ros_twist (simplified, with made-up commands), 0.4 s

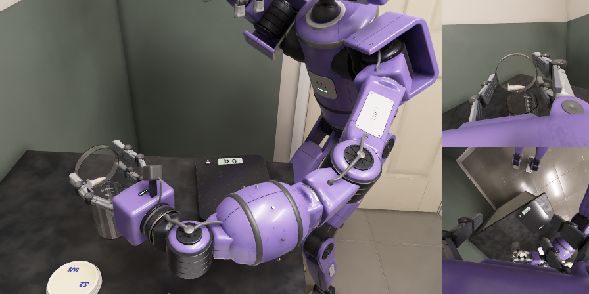R 410 -49 1318, 0 0 -100, 0 100 0, 128. L 793 33 1108, 10 -99 8, -100 -10 0, 82. Camera 1000 628 1568, -53 -63 -57, -76 65 0

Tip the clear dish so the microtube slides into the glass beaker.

right_twist: {linear: {x: 0.000, y: 0.000, z: 0.000}, angular: {x: 0.00, y: 0.00, z: 0.00}}
right_gripper: {position: 0.128}
left_twist: {linear: {x: -0.003, y: 0.015, z: 0.028}, angular: {x: -0.38, y: -0.04, z: 0.00}}
left_gripper: {position: 0.077}
